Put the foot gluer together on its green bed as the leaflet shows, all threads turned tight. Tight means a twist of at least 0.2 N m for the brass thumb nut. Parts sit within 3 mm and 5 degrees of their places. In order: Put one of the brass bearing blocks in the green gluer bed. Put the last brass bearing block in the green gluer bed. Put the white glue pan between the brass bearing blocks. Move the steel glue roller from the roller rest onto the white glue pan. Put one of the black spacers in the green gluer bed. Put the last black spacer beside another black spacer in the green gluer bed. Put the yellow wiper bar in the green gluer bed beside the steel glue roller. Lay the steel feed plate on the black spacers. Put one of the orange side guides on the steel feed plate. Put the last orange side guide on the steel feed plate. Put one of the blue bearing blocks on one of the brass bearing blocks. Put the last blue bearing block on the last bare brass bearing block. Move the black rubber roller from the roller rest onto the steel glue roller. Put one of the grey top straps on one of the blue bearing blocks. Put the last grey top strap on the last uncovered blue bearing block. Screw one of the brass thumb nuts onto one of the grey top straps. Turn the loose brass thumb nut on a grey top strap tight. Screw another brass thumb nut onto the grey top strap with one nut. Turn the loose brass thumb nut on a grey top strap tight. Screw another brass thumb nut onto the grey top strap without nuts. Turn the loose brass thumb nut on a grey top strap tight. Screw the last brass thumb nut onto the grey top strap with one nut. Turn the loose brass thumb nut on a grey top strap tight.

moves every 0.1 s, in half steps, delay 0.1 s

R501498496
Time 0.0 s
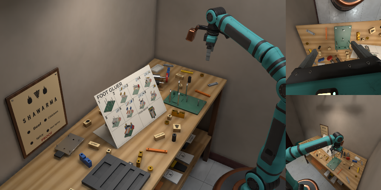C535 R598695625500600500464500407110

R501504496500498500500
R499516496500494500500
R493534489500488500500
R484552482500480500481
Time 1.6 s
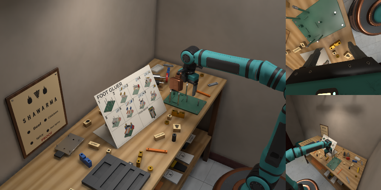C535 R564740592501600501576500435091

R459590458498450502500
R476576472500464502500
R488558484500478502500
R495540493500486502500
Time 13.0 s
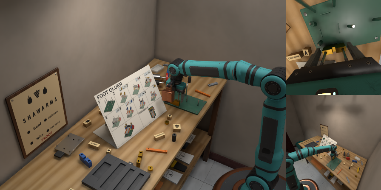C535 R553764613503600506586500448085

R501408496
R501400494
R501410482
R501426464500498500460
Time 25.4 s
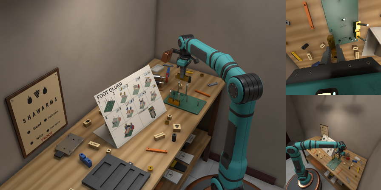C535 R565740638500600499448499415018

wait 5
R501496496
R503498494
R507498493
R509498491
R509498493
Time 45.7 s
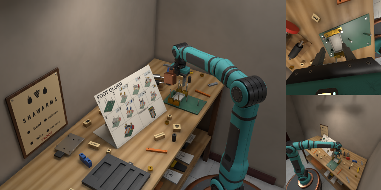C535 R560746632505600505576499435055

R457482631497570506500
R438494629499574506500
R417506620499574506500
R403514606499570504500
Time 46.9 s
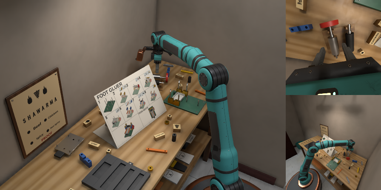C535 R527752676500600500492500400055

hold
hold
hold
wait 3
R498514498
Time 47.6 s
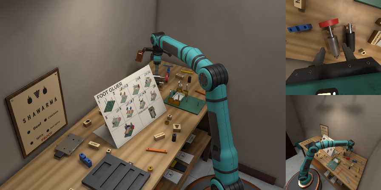C535 R527753676500600500491500400055

R498534498500502500500
R498552498
R498556498500502502500
R500548498
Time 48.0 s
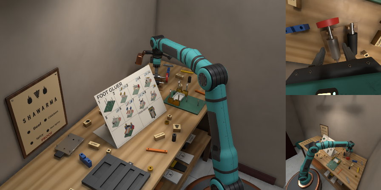C535 R527760676500600500490500400055

R500536498
R500518498
hold
hold
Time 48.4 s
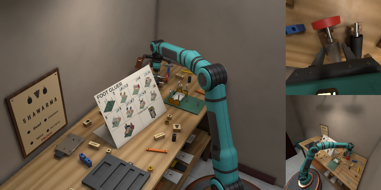C535 R527767676499600500490500401055

R502496498500500500473
hold
hold
hold
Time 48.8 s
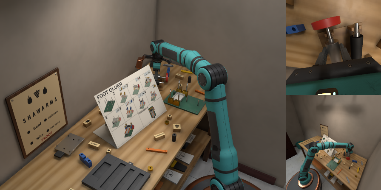C535 R527767676499600500490500401039

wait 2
R501484496
R501470496
R501442496
R503422494500498500500
R513408482500488500500
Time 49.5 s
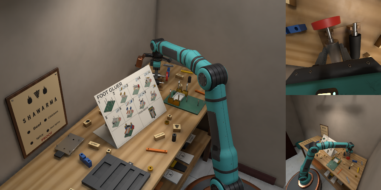C535 R527763676499600500490500401039

R525408463500474500500
R548414432500454500500
R566422406500438500500
R578436388500426500500
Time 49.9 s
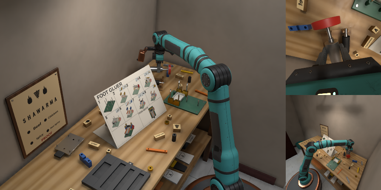C535 R531748670499600500505500400039

R579448384500422500500
R581460382500420500500
R581468382500420498500
R581478384500426498500
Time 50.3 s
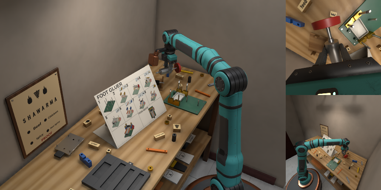C535 R545738650499600500550501414039

R576492391500436498500
R561514412498452500500
R543536437498466500500
R523566465498480498500
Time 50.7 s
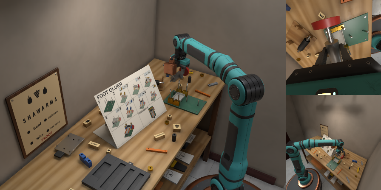C535 R558737631499600500581501441039

R510586485
R503588494
R501576496
R501556496
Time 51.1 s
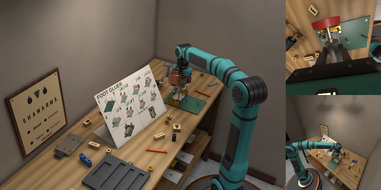C535 R561751627500600499586500449039

R501536496
R500518498
hold
hold
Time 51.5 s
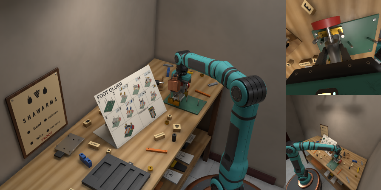C535 R561760627500600499586500449039

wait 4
R501496496
R502500498
R502502498502500500500
R502504498
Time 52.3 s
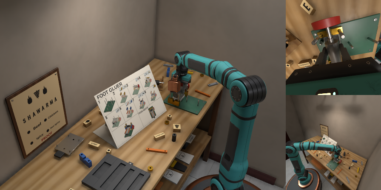C535 R561761627500600499586500449039

R501504496
R501504496
R500506498
R502508498
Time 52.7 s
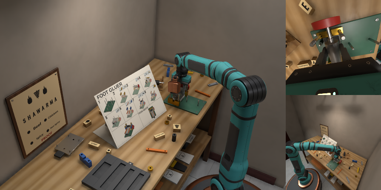C535 R561763627500600500586500449039

R502508498
R500508498
R500506498
R500508498
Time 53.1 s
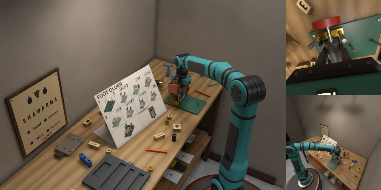C535 R561766627500600500586500449039

R501508496
R501508496
R500504498
hold
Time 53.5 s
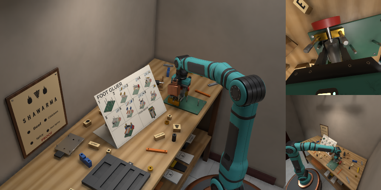C535 R561768627500600500586500449039

hold
R500496498
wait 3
R501498496500500500510
hold
hold
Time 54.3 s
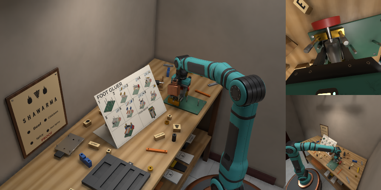C535 R561768627500600500586500449049

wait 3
R500486498
R500470498
R500448498
R498430500500502500488
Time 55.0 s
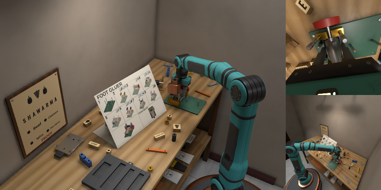C535 R561765627500600500586500449049

R492416511500504500500
R484410528500508500500
R474422553500512500500
R471440577500514500500
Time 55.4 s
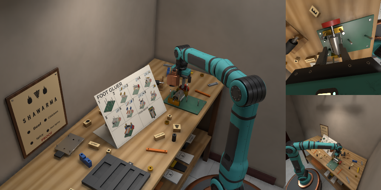C535 R559750630500600500584500446037

R481462594500516500500
R500480603500516500500
R534496606502518500500
R564506604502520500500
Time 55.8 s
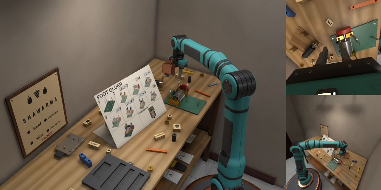C535 R557744647500600499578499438037

R591514598502522500500
R606522592502522500500
R604532583502520500500
R589538575502516498500
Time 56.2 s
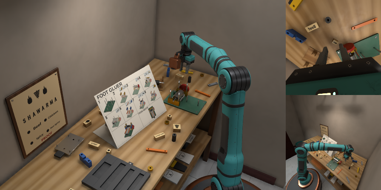C535 R573747666499600499569500428037

R564542559500512498500
R540542544500508498500
R521536525
R509528511502502500500
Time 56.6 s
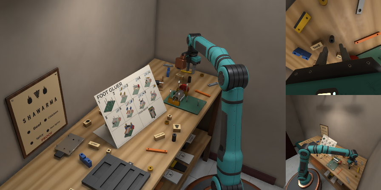C535 R584755676500600499564500423037

R504516503
hold
hold
hold
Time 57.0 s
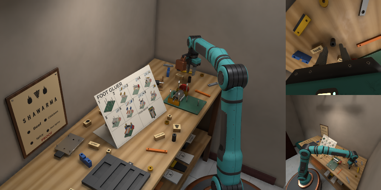C535 R584758678499600500563500423037

R500496498
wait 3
R500510498
R500526500
R498540500500502498500
R498546500
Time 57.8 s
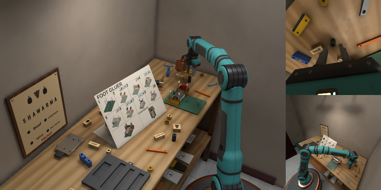C535 R584760678499600500563500423037

R500540498
R501530496
R501514496
hold
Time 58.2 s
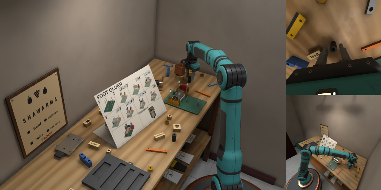C535 R584768678500600500563500422037

R500498498
R500498498500498500473
hold
R500496498500500500500
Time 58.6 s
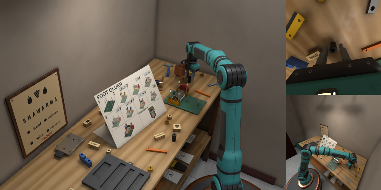C535 R584769678500600500563500422035

hold
hold
hold
R500484498
R501470496
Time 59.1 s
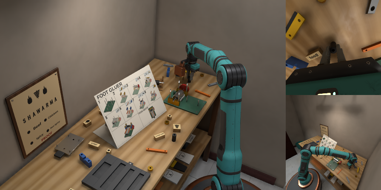C535 R584769678500600500563500422020

R501448496
R501432490
R502424468
R503424438500498500500
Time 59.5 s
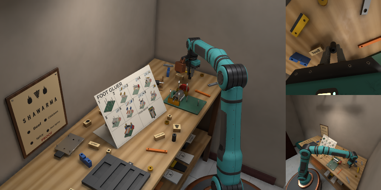C535 R584760677500600500563500422020

R504430400500496500500
R504442371500494500500
R501456351500494500500
R495466344500494500500
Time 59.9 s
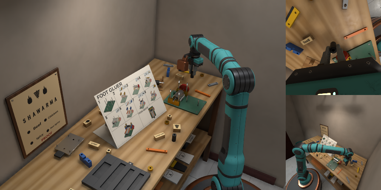C535 R585749659500600500565500424020

R483476344500494500500
R469482348498494502500
R453492360498494502500
R442502379
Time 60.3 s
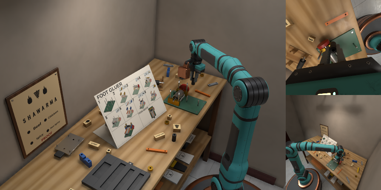C535 R581745631500600501568500426020

R444516407498496500500
R453526435
R469530463
R482528481500500502500
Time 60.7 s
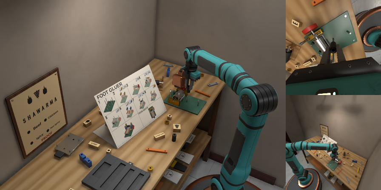C535 R572748616501600500569499428020

R493518493
hold
hold
hold
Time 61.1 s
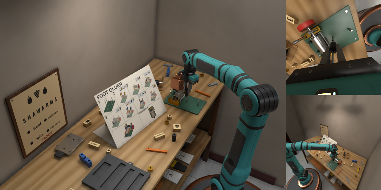C535 R570751614500600500569500428020

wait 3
R502498498
R506500501
R508502503
R507502505
R507502505
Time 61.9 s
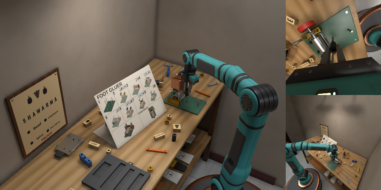C535 R571752615500600500569500428020

R507502505
R508504503
R504506501
R502508498
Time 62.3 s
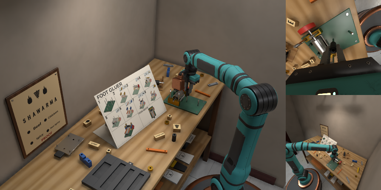C535 R572753616500600500569500428020

R500510498
R500512498
R500512498
R501508496
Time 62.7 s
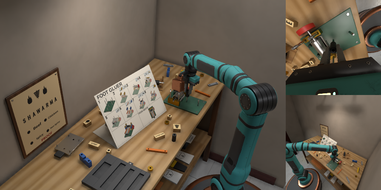C535 R572755616500600500569500428020

hold
hold
hold
R502510498
R502524498
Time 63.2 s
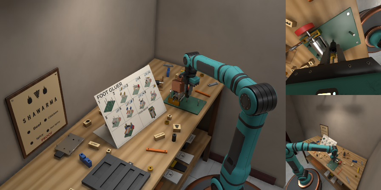C535 R572756616500600500569500428020

R500538498
R500542498
R500538498
R500528498
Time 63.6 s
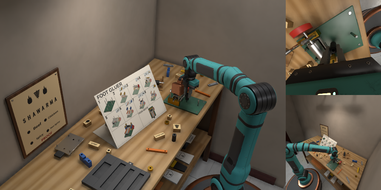C535 R572762616500600500569500428020

R500514498
hold
hold
R501498496500498500511
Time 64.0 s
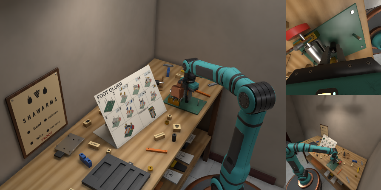C535 R572766616500600500569500428020

hold
hold
R502498498
hold
hold
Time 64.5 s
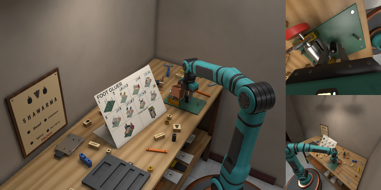C535 R572766616500600500570500429031

hold
R500484498
R500468498
R501448494
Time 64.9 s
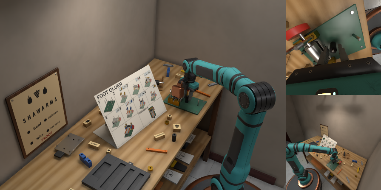C535 R572765616500600500570500429031

R500436486
R494434459500502500500
R488440424500502500506
R480452386500504500500
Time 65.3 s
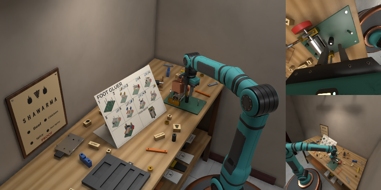C535 R571755612500600500570500428031

R471464361500504500500
R465478348500504500500
R459486343500504500500
R455492342500506502500
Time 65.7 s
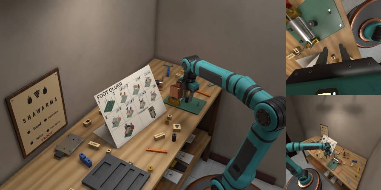C535 R566749588500600500568500427037

R451496346498506502500
R450502354498506502500
R449506362
R446512367498504502500
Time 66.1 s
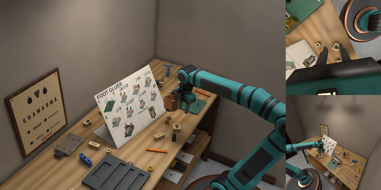C535 R557748561501600501565500424037

R445520373498504502500
R450528392
R461534418
R473534448498502502500
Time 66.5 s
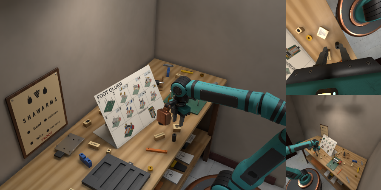C535 R548753538501600501563500423037

R484532470
R492524487
hold
hold
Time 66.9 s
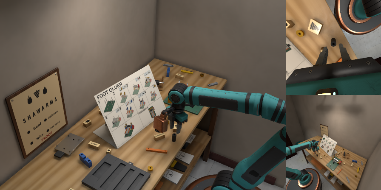C535 R545758534500600500563500422037

hold
hold
hold
hold
R502498500
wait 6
R500514498
R500528498
